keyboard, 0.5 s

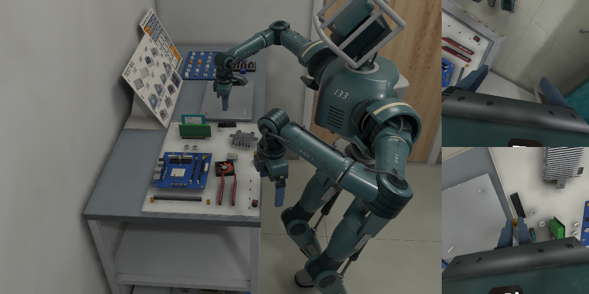R -21 968 1513, 0 100 0, -17 0 -99, 12. L 102 802 843, 0 100 0, 25 0 -97, 110. Base. Camera 1916, -3 62 79, 100 4 0

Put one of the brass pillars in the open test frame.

R> d52 w133 e14 x12
